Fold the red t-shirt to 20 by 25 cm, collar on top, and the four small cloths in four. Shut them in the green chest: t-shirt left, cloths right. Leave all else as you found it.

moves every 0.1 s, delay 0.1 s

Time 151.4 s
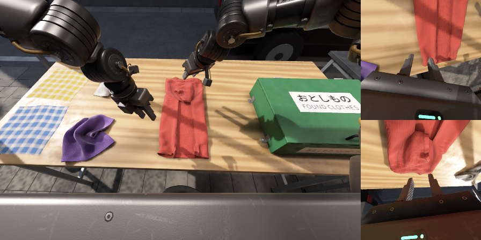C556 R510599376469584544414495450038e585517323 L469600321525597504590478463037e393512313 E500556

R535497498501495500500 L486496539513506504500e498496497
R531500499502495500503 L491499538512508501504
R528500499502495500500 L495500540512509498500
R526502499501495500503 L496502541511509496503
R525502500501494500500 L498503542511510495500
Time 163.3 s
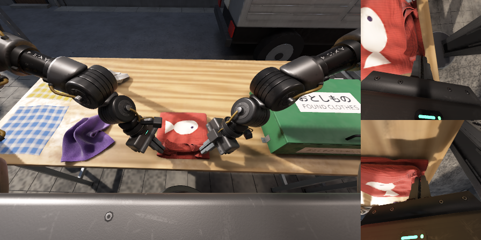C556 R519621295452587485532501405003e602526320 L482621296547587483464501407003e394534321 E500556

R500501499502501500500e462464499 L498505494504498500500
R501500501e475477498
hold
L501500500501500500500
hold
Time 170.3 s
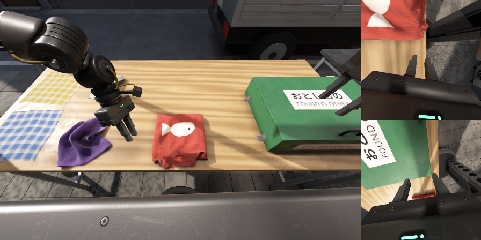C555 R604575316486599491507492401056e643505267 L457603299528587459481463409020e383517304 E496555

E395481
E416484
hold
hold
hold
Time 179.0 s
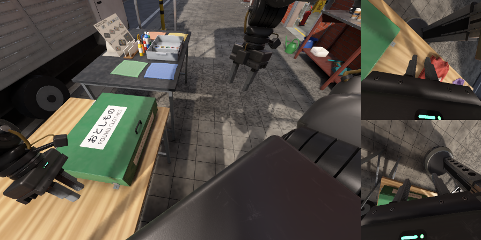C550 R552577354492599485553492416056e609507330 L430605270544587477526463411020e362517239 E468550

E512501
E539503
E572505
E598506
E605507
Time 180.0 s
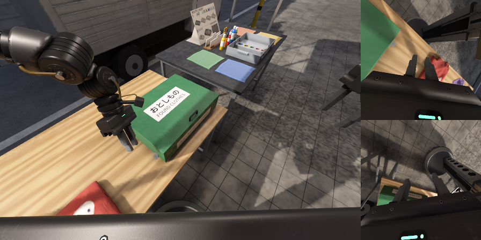C552 R608576309485599492502492400056e645506259 L460604301526587458476463410020e387517309 E499552

hold
hold
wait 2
R500496500e500496500 L500496500e500496500
R500489500e500489500 L500489500e500489500
R500481500e500481500 L500481500e500481500
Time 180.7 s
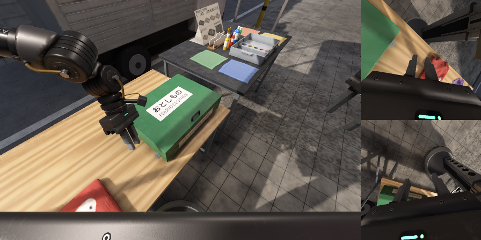C552 R609576308485599492501492400056e645507257 L461604301525587457475463410020e388517310 E500552

R500475499e500477500 L500475499e500477499
R500472499e499475499 L500473499e499475498
R500473500e499476499 L500473500e499475498
R499477500e499477500 L500476500e500477499
R499479500e500479500 L500478500e500479500
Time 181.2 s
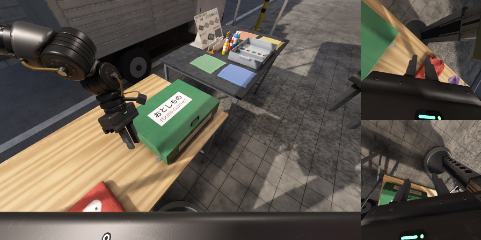C552 R609574308485599492501492400056e644506257 L461602301525587458475464410020e387517309 E500552

R500480500e500479500 L500480500e500480501
R500480500e501479500 L500481500e500480501
R500479500e500478500 L499479500e500478500
R500479500e500479500 L499479500e500478500
R500479500e500479500 L500479500e500479500
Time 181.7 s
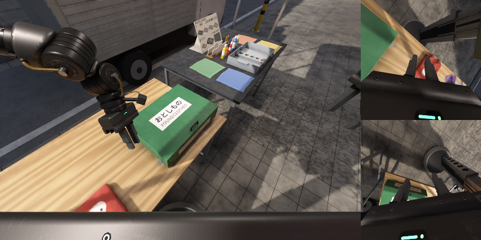C552 R609574308485599492501492400056e644506257 L461602301525587457475463410020e387517309 E500552

R500483500e502482501 L500484500e501482502
R500490500e502488501 L500490500e501488503
L500497500
hold
R500500500
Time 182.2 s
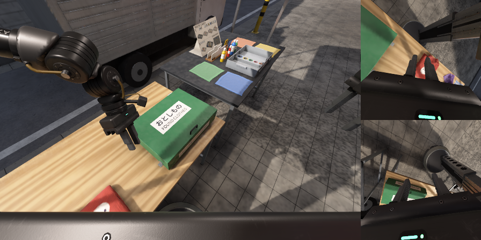C552 R609576308485599492501492400056e645506257 L461604301525587457475463410020e388517310 E500552

hold
hold
L503501503501497499500
L507503507502494499503
L512506512504490498500
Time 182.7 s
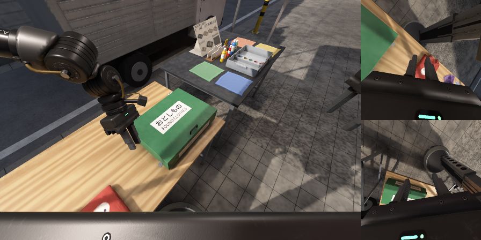C552 R609576308485599492501492400056e645506257 L462604302527587459477464409020e387517310 E500552

L516509515505487497505
L518511517505486496500
L520513519505485496500
L522514521506484496500
L523515522507483496504
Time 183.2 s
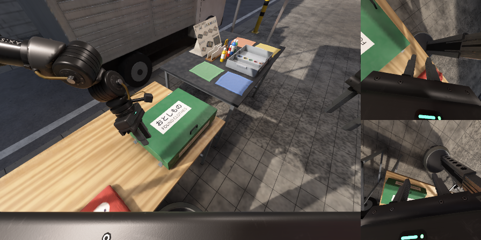C552 R609576308485599492501492400056e645506257 L471610311539588474497473404025e387523312 E500552

L524516522506483496500e509514509
L524517522506484496500
L525518523506484496500
L525519523506484496505
L525520524507483497500
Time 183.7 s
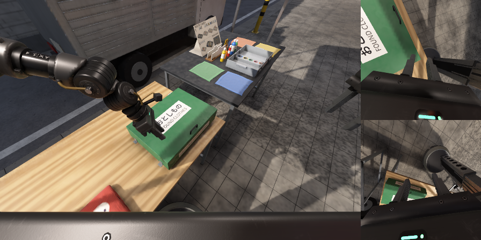C552 R609576308485599492501492400056e645506257 L483618322550587496523482404034e391531317 E500552

L526520525507483497500
L527521525507484497500
L528522525506484498503
L528524526506484499500
L529525527506484499500e541521514
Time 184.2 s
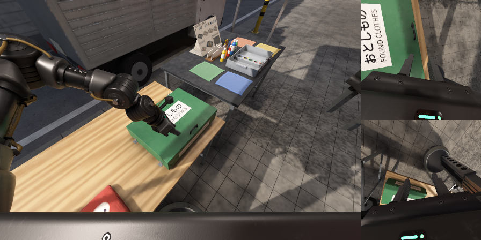C552 R609576308485599492501492400056e645506257 L497629335551584519549490413037e403542324 E500552

L531528528507484499500
L531528527507484500500
L529528525506485500500
L526524523505487500503
L519519518504490500500
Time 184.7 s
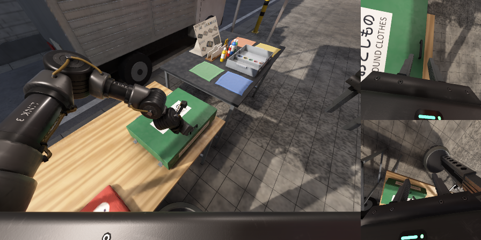C552 R609576308485599492501492400056e645506257 L511643349543580541571498429037e424555330 E500552

L513513512503493500500
L506507506
L502502502501499500500
hold
hold
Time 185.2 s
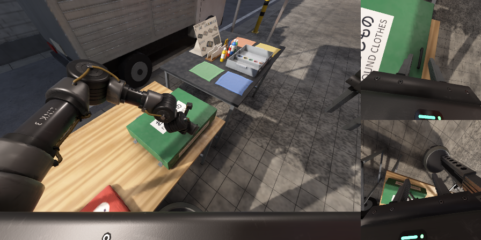C552 R609576308485599492501492400056e645506257 L516648353540579547576500436040e434561330 E500552

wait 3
L500501500500500500495
L501503501
L502505502
L502506502
L502505502
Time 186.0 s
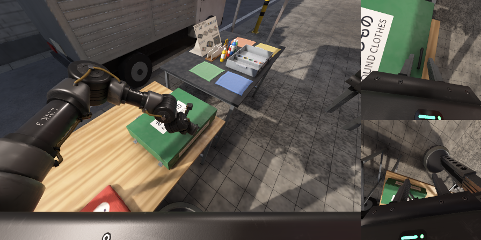C552 R609576308485599492501492400056e645506257 L517649354540579547576500436035e434562330 E500552

L502505502
L502505501
L501506501500500500495
L501505502
L502505502
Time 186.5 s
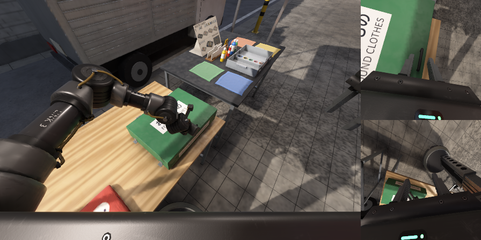C552 R609576308485599492501492400056e645506257 L518652354540579547576500436035e435564329 E500552

L502505502
L502506502
L501505502
L502505501
L501505501
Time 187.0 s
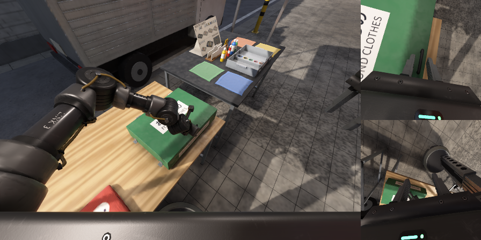C552 R609576308485599492501492400056e645506257 L519654356540579547576500436030e436566329 E500552

L501503501
hold
hold
L500500500500500500470
hold
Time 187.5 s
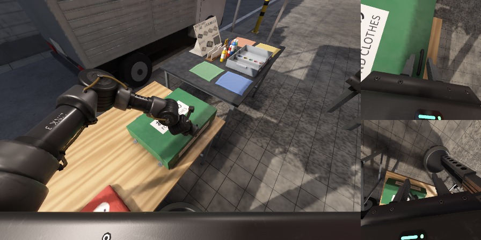C552 R609576308485599492501492400056e645506257 L519656356540579547576500436030e437567329 E500552

hold
hold
hold
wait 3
L500495499
L499490499
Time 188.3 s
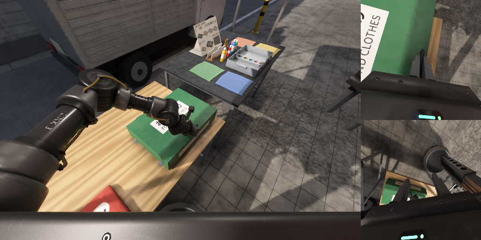C552 R609576308485599492501492400056e645506257 L519656356539579547576500436008e437567329 E500552

L498483500500501500500
L497478501e495481503
L496475502e495478503
L496475502e495480502
L495475502e493480502
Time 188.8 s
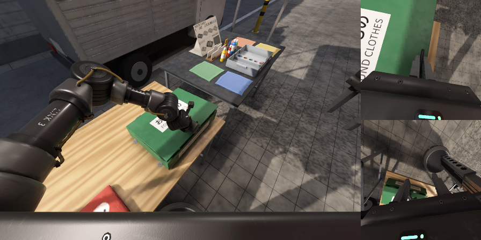C552 R609576308485599492501492400056e645506257 L518648357540579547576500435008e435561330 E500552

L495475503
L494475503
L494476504
L493476504
L493478505
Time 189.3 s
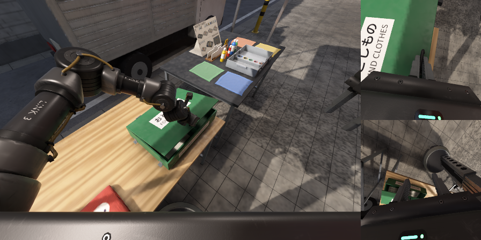C552 R609576308485599492501492400056e645507257 L516637358540579546576500435008e432552330 E500552

L494483503
L495488502
L497494501
hold
hold
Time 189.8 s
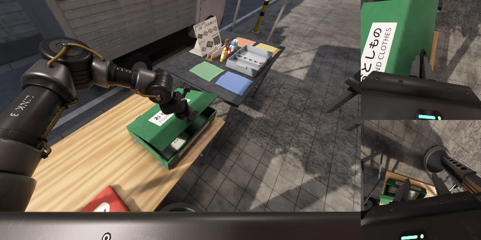C552 R609576308485599492501492400056e645507257 L514630360540579546576500435008e429547330 E500552

hold
L497493501
L494487503
L490479506
L488475509
L485471511
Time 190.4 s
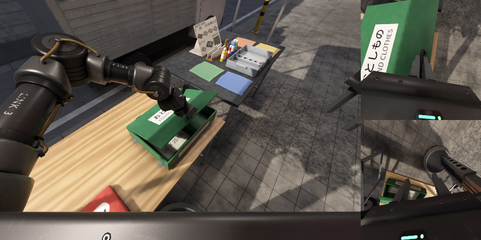C552 R609576308485599492501492400056e645506257 L512625362540579546576500435008e427544329 E500552

L483470513501499500500e484478495
L481471514e483478494
L480472515e483481494
L478473516e481482493
L477474517e483484493
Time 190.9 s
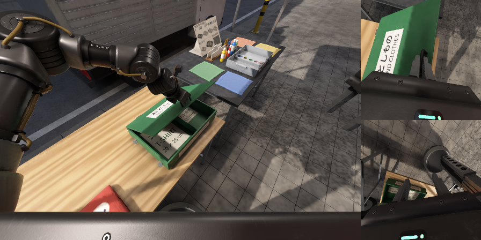C552 R609576308485599492501492400056e645506257 L504610368540579546576499435008e418533327 E500552

L476475518e483486493
L475477519e484487493
L475479520e485488493
L474481520e485490493
L473482521e485492493
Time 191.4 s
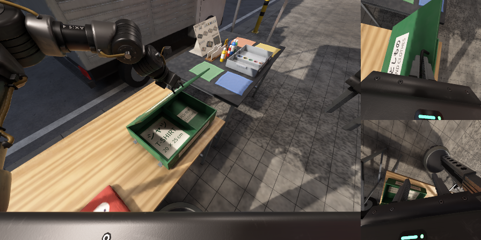C552 R609576308485599492501492400056e645506257 L494598377541579547576499435008e410527323 E500552

L472484522e488493494
L471486523e488494494
L471488523500499501500e490495495
L472490522e492496496
L476493519e494498497
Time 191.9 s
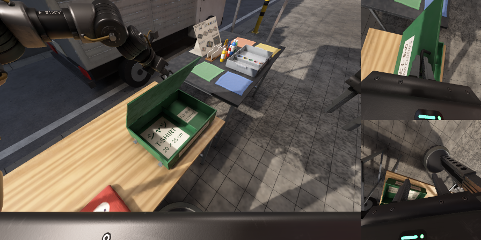C552 R609576308485599492501492400056e645506257 L482589388541578547576499434008e403523320 E500552

L481497514e497499498
L485499511e498499499
L491501506
hold
L497503501
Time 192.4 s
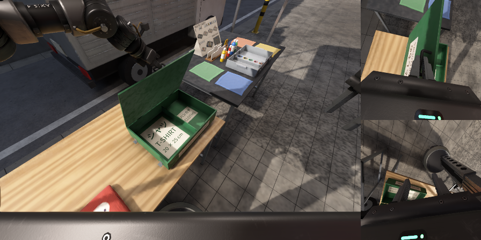C552 R609576308485599492501492400056e645506257 L474586394541578547576499435008e400523319 E500552

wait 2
L492502505
L487501509
L480501515
L475501519500498502500
L472502522
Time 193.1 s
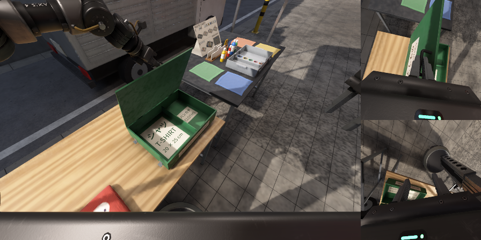C552 R609576308485599492501492400056e645507257 L471585397541578547576499434008e400523319 E500552

L471504523
L471505523
L472506522
L477507517
L484507511
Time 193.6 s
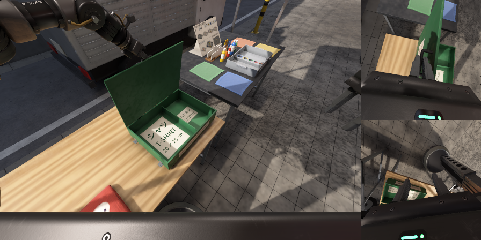C552 R609576308485599492501492400056e645507258 L458583407541578547575500434008e400524319 E500552

L492507505
hold
hold
hold
L497507501498498501500
L495508503
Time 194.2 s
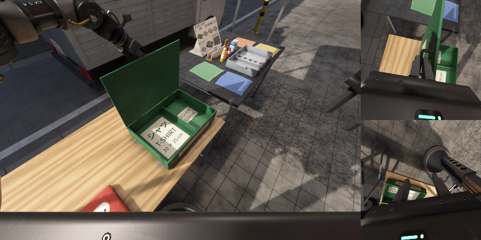C552 R609576308485599492501492400056e645507257 L455583410540578548576501435008e400525320 E500552

L493508504
L493509504
L493509504
L493510504498498502500
L493510505
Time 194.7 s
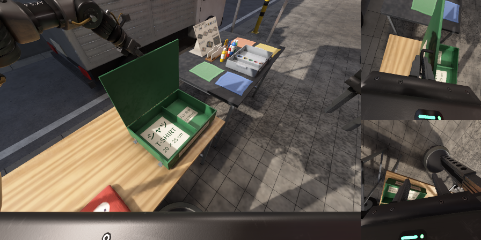C552 R609576308485599492501492400056e645507258 L453583412541578548576500435008e401525320 E500552

L493510505
L493511505
L493511504
L499500501500500500500
hold
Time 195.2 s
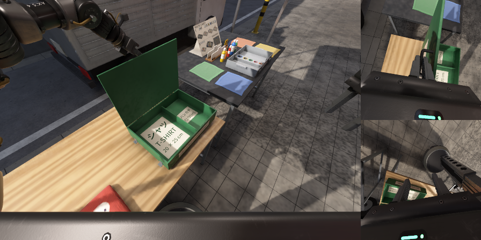C552 R609576308485599492501492400056e645507258 L451584414540578548576500435008e402526321 E500552

hold
hold
hold
hold
hold
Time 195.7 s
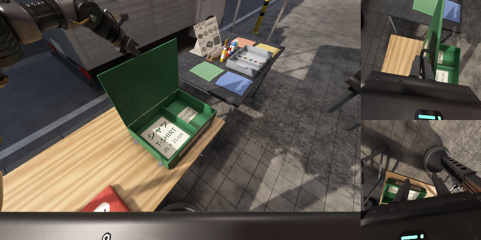C552 R609576308485599492501492400056e645506257 L451584414541578547576500435008e402526320 E500552

L499500501
L497500502
L496501504
L495501504500499500500
L495501504
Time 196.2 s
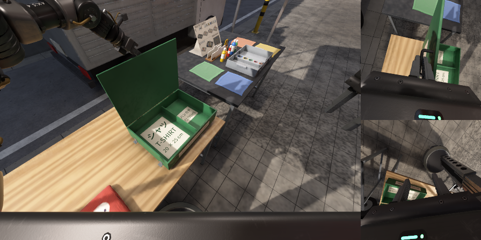C552 R609576308485599492501492400056e645506257 L450584414541578547576500434008e402526321 E500552

L495501505499499500500
L495501505
L495501504
L495501504
L495501504
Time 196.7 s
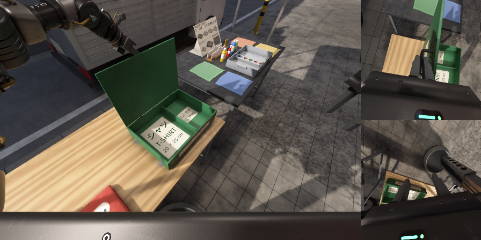C552 R609576308485599492501492400056e645506257 L448584416541578546576499435008e404527322 E500552

L495501504499499500500
L495501504
L495501504
L495501504
L495501504500499500500
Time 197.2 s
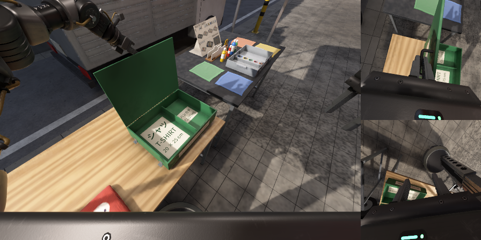C552 R609576308485599492501492400056e645506257 L445585418542579546576498435008e405528322 E500552

L495502504
L496502504499499500500
L495502504499499500500
L495502504
L495502505499499500500
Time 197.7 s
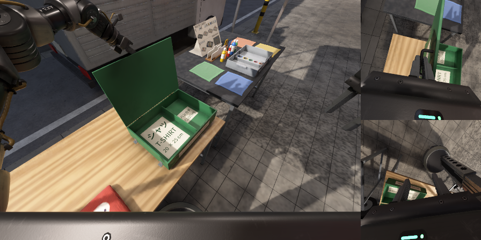C552 R609576308485599492501492400056e645506257 L443586420543578545576496435008e408529324 E500552

L496502504
L500499500500500500500
hold
L500500500500499500500
hold
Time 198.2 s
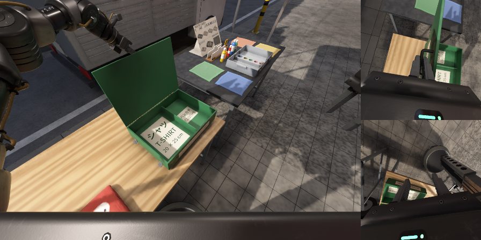C552 R609576308485599492501492400056e645506257 L443586420543579544575495435008e408530324 E500552

hold
hold
L499501501500499500510
L499501502
L498501502
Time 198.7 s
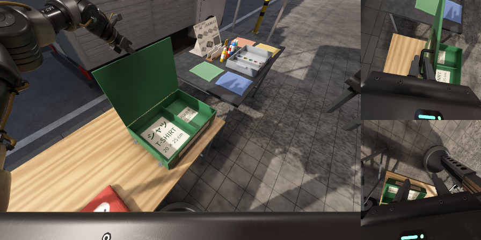C552 R609576308485599492501492400056e645506257 L442586421543579545576496435017e408530324 E500552

L498500502
hold
hold
hold
R499500500501503499503 L498497499
R498501501503506497500 L497493498
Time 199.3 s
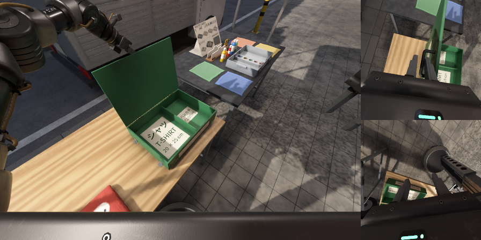C552 R609576308485599492501492400056e645506257 L442586421543579545576496435018e409530324 E500552

R496502502504510495500 L495488496
R494502502505513493500 L493485494
R492503502506515492500 L492484492
R490504503506516492497e498500507 L492484491
R489505504506516492500e496498511 L491486491
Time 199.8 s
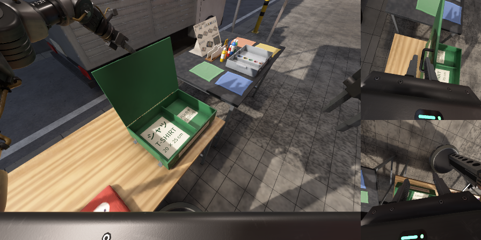C552 R607577309494600501482500402059e645506257 L440581419543579545576496435018e406526322 E500552

R490505505506516493500e491492512 L492487491
R489506506506517494500 L492488490499498501500
R488506506505517497500 L492489488499496501503
R486507506504518501500 L491490486499493502500
R485507506504518505500 L492491484498491502505
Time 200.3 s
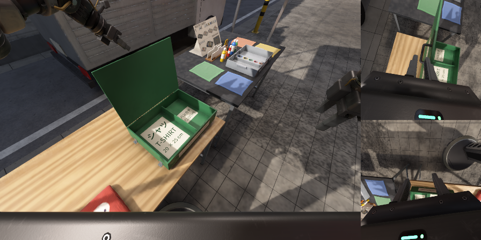C552 R602580312507599511455513411056e641503263 L435574414541579545578496437018e399521318 E500552

R483508507504518506500 L494490481497490503500
R482510508504518506500 L495490478497489503500
R480511508504518506500 L495491477497489503500
R479511508504518506500e497507516 L495493476497490502504
R477510509504518506500 L496494475497490502500
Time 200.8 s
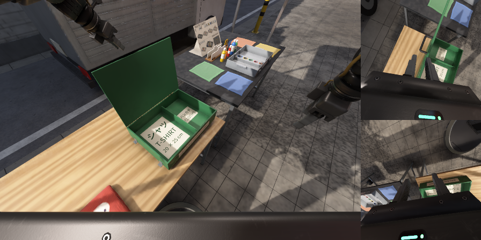C552 R593585315503599515429513431056e639503269 L432569405529583549588498452023e391515311 E500552

R478510509504518506500 L496495475497489503500
R478510509504518507500 L498495475497489503500
R480511508504518507500 L499497475497490502505
R481510508503518506500 L499498475497488500500
R480510507502518506500 L498501476496486498500
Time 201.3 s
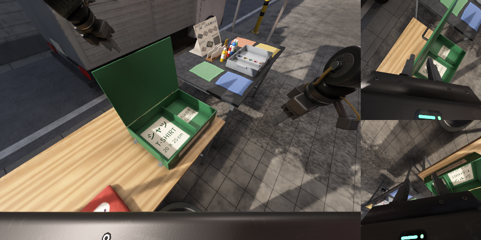C552 R582590320498598522410508458056e635504278 L431567392516586549595499470032e387510306 E500552

R479510507501518507500 L497503476495484496500
R480510507500518508500 L497506474495483495504
R480509507500517508500 L499509473496483494500e491498492
R480509505500517508503 L500511471496482494503e491496491
R480509504500517508500 L500513471495482493500e493495491
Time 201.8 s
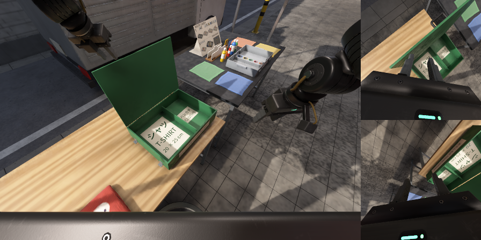C552 R572595324494597524401497489056e629504287 L430569379509588546600491497036e383509302 E500552

R480509505500518508500 L500514472495482493500e495494492
R480510506500518508500 L501516473495482493500e496496494
R481509506500517508500 L502516475495483494504
R482509507500517508500 L504518477495482494500
R482509507500518508500 L505518479495482494500
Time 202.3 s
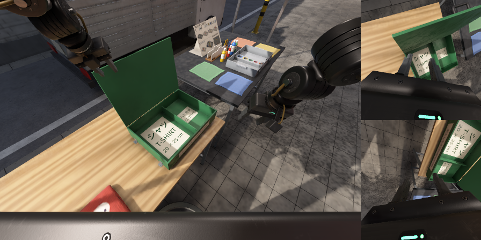C552 R562600326489596527403483519059e623506295 L430576365505591542594481529043e379507298 E500552

R482508507500518508500 L507518482495482494500
R483508507499517508500 L508517486496482493505
R484507508498517508500 L509517489496483493500
R485507509497517507500 L510517491495483492500
R486507508497516506500 L511518492495483492500
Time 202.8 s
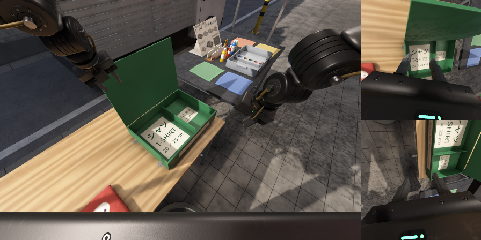C552 R553605330484594530417471548059e616509303 L434585356503593536577474558048e380510301 E500552

R485507508497516507500 L510519492496482492505
R485506508497516507500 L510520493496483492500
R486505509497517507500 L510521494496483492500e503509507
R486506508497517507500 L511522495495483492500
R487506508496517507500 L511523495495483493505
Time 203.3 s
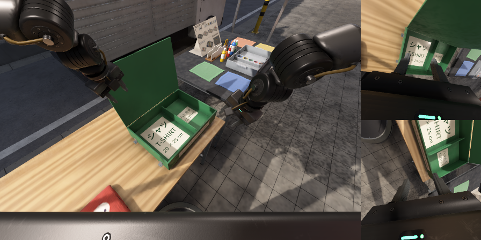C552 R545608334482594529438466571059e610511308 L439595353507595530552471580053e382516305 E500552

R487505509496516507500e490502507 L512523497496483493500
R487505509497516507500e490503507 L512523498496483492500
R489504508497515506500 L511521500496485492500
R490503506497513505500 L510519501497487494500
R493502505498510504500 L509515501498490496500
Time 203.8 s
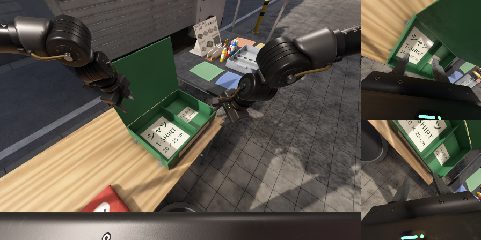C552 R539611339479594529466466587059e605514312 L445607351511596525522473594058e384523310 E500552

R496502504499507503500 L507510501498493497503
R498501502 L504505501499496498500
hold
hold
hold
